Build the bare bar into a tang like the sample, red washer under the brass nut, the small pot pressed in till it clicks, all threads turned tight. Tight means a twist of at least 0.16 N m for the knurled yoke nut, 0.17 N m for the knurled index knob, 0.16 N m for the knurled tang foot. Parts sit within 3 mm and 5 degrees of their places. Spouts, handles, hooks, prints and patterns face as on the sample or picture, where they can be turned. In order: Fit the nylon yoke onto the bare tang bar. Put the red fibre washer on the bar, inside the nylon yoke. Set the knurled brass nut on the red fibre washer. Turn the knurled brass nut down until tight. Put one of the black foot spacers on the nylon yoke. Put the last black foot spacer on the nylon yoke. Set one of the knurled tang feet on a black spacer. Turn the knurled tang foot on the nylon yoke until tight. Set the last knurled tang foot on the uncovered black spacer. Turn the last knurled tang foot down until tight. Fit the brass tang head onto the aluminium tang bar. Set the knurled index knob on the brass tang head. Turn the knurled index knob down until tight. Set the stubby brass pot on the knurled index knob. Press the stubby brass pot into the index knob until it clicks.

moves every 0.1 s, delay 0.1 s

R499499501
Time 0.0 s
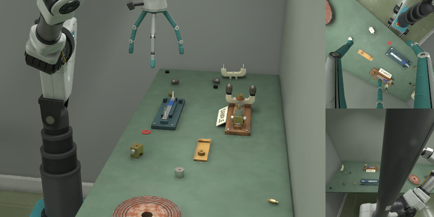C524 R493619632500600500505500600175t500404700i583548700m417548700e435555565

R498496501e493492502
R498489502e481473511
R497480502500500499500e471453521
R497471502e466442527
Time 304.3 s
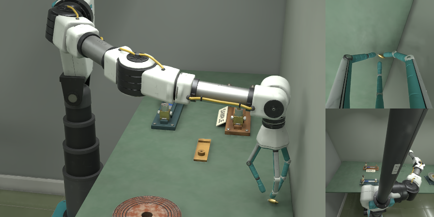C524 R575689542505600500589496454028t500479700i518510700m483510699e483606554

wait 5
R498497502
hold
hold
hold
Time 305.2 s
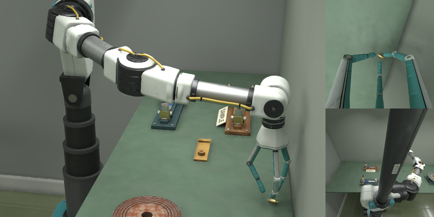C524 R575689542505600499589495454028t500479700i518510700m483510699e482606554

hold
R498501501500501500500
R498505501500502500500
R498511501
R498515501500502500500
R498515501
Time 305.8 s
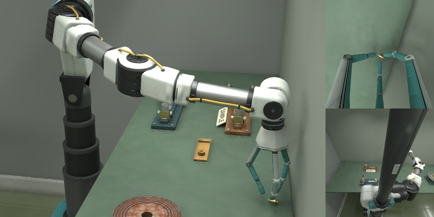C524 R575691542505600499588495453028t500479700i518510700m483510699e482607554

R498512501
R498507501
hold
hold
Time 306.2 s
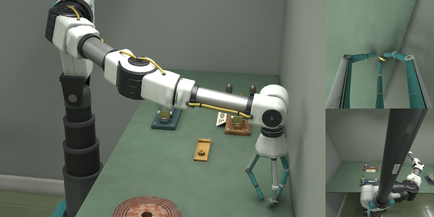C524 R575695541504600499588496452028t500480699i518510700m483510699e483609554

Rt500505500i495497500m505498500
Rt500510500m508495500
Rt500505500i495497500m504498500
Rt500505500i495497500m504498500
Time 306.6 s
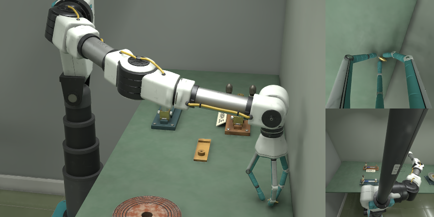C524 R574695542504600499588496452018t500485699i514508700m487508699e483609554

Rt500502499i495497498m504498498
Rt500506498i492495497m509495497
Rt500505498i492496496
hold
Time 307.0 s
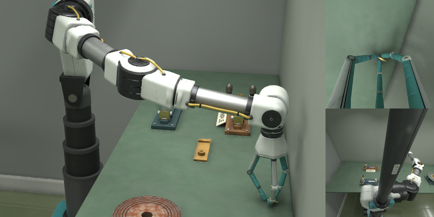C524 R575695542505600499588496452011t500489699i511506699m489505699e483609555

Ri492497497
hold
hold
R499494502
R497488504
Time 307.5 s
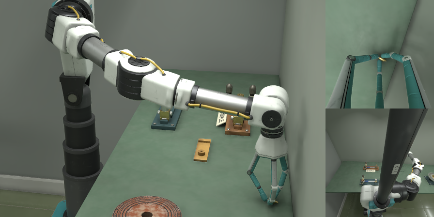C524 R575696542505600499588496452010t500489698i511505699m489505699e483609554

R493481512
R486477522
R478478536502501500500
R471481548505503501500
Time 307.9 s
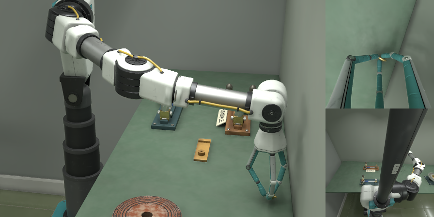C524 R573691544505600499588495452010t500489698i511505699m489505699e480607552

R467484555510505503500e476495484
R465486557515508505500e480499487
R465487557519510507500i493497498m509497497
R465487557522511508500
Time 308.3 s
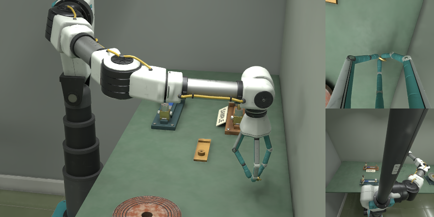C524 R564686560503600507585501448010t500489698i511505699m489505699e472605546

R465487557522511509500
R465487557522511510500
R465488557522511511500
R465488557522511511500
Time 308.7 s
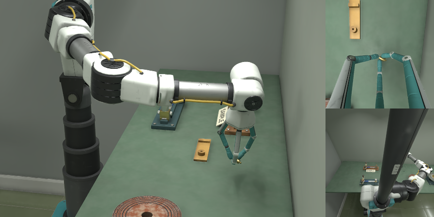C524 R552682580496595529577521440010t500490698i511506699m490506699e466607543

R465489557522510512500
R465489557521510512500
R465489558521509513500
R466489558521509513500
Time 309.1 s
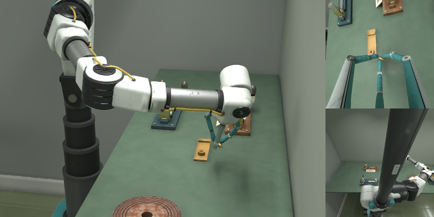C524 R540679599489585551566545440010t500490698i511506699m490506699e461610541

R465490558521508514500e486510497
R465490558520508515500
R465490558520507516500
R465491559520507516500
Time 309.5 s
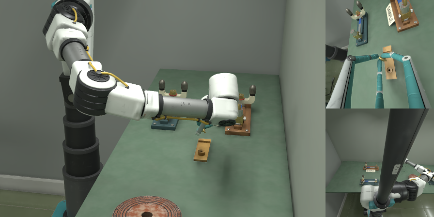C524 R529674618483569570552566446010t500490698i511506699m490506699e456613540

R465491559520506516500
R465491559520506517500
R465491559519505517500
R465492559519505518500
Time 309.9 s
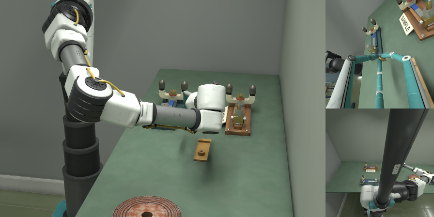C524 R516670640478547586532586461010t500490698i511506699m490506699e453620540

R465493559519504517500e495522506
R465496558518503517500
R470501550516502515500
R476507540512501512500
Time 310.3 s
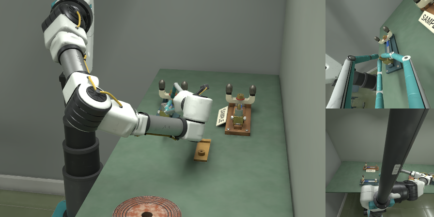C524 R506667657475527593516596477010t500490698i511506699m490506699e452626542

R485510525508501507500
R491510514t500503499i492498497
hold
R498503502
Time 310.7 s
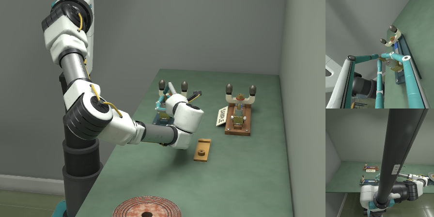C524 R500669667474513596505599487010t500490698i511506699m490506699e451633545

R499501501500500500500
hold
hold
Ri492497498m509497497
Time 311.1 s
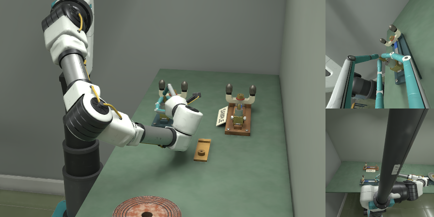C524 R500670667474513596505599488010t500490698i511506699m490506699e451633545

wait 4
R500499501
hold
hold
hold
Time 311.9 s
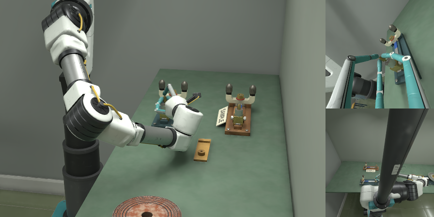C524 R500670667474513596505599488010t500490698i511506699m490506699e451633545

R499500501
hold
Ri491497497
R499500500502500502500
R499502499506500504500m509497496
R499504499507500506500
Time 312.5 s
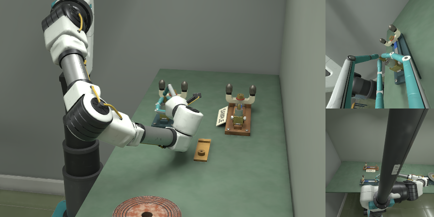C524 R500670667474512596504599488010t500490698i511506699m490506699e451634545

R499505500506500504500
R499506500m509497497
R499506501
R499505501
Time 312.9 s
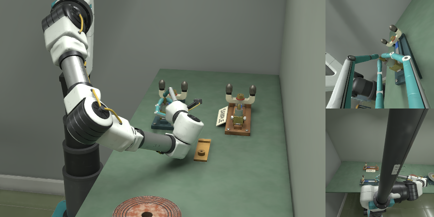C524 R500671666473505596499600495010t500490698i511506699m490506698e451637547

hold
hold
hold
Rt500502500i493498498m506498498
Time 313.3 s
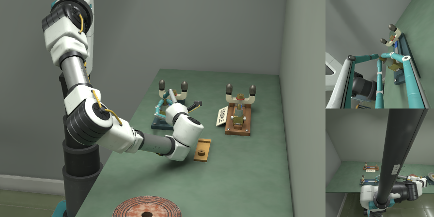C524 R500673666473504596499600495010t500490698i511506699m490506698e451638547

Rt500501500i498499499m502499499
Rt500499500i500501500m499500500
Ri501501500m499501500
Rt500498500i501502500m499502500
Rt500498500i502502500m498502500
Rt500495500i505503500m495503500
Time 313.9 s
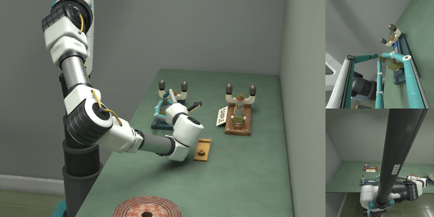C524 R500673666473505596499600495015t500487699i513507699m488507698e451638547

Rt500494500i504503500
Rm496502501
Rt500497501
hold
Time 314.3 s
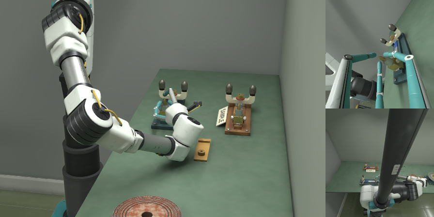C524 R500673666473505596499600495027t500480699i518510699m483510699e451638547

hold
R499498502496500499500
R500498502492500498500
R500496503484500496500
R500494503477500494500
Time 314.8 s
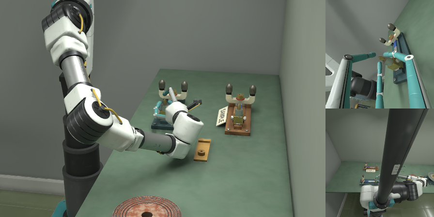C524 R500673667473512596501599488028t500480700i518510699m483510699e452635546

R499492504472500493500
R498491504469500492500e515458488
R498491505468500491500
R498491505467500491500
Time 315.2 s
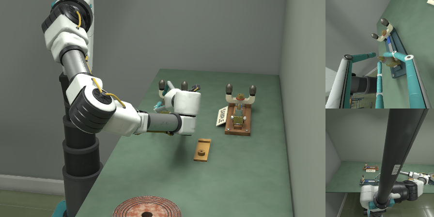C524 R500673667475543587510590458028t500480700i518510699m483510699e456623543

R498491506467500491500
R498492507467500491500
R498493507467500491500
R499493508466500491500
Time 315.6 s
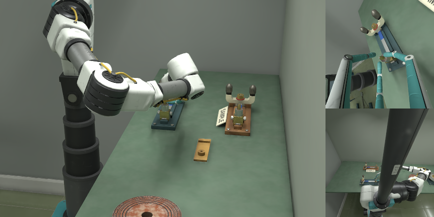C524 R499673668480570569517572432028t500480700i518510699m483510699e464615543

R499494508466501491500
R499494508466501491500
R498496509466501491500
R498496509467500491500e563463557
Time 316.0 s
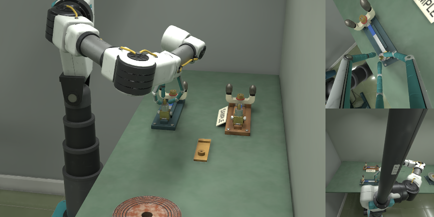C524 R500673668489591539523541412028t500480700i518510699m483510699e482606553

R498497509470500492500e557465562
R498498507473500492500t500502500i498499500m502499500e547471559
R498500505481501494500t500505498i495497498m505497498e531481544
R498501503488500496500t500502500i498499500m502499500e517491526
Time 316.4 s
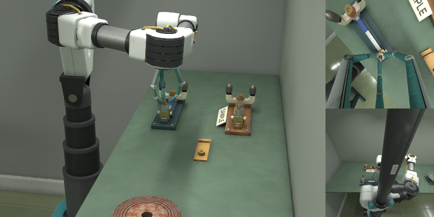C524 R500673668497600508525508404025t500481700i517510699m484509699e501595572

hold
hold
hold
hold
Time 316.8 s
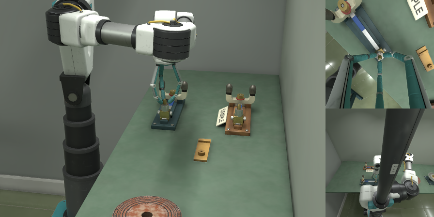C524 R500673668500600501525501403023t500482700i515509699m485509699e505592580

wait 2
R498498502t500503500i498499500m502499500
Rt500506500i496498500m504498500
Ri496498500m504498500
R499499501t500506500i496498500m504498500
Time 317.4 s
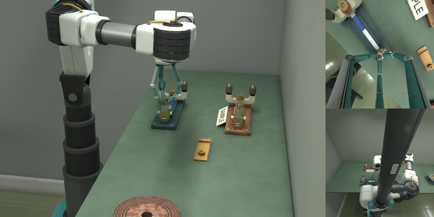C524 R500673668500600501525501403018t500485700i514508699m487508699e505592580

Rt500506500i496498500m504498500
Rt500506500i496497500m504498500
Rt500506498i494496498m506496498
Rt500516493i480488491m520488491
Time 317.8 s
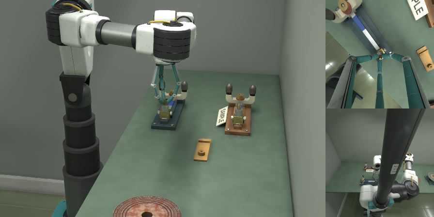C524 R500673668500600501525501403010t500490701i511506700m490506700e505592580

Rt500526487i467481482m532481482
Rt500529485i463479478m536479478
Rt500528486m535479479
R499501501t500527487
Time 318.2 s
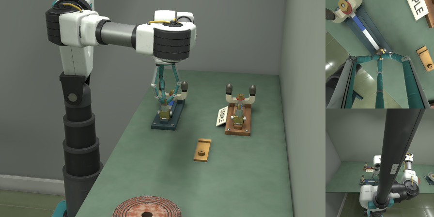C524 R500673668500600501525501403006t500493698i510506699m492505699e505592580

R499502501t500527488
R499503501
R499504501
R499505501
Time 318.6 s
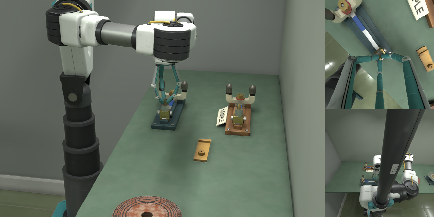C524 R500673668500600501525501403006t500493698i510505699m492505699e505593580

R499506501
R499505500
R499505500i464481480m535480480
hold
hold
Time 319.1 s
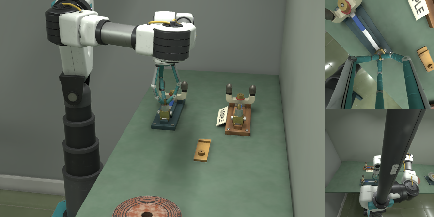C524 R500674668500600501525501403006t500493698i509505699m492505698e505593580

R499503500
R499501500
R499499500
R499498500
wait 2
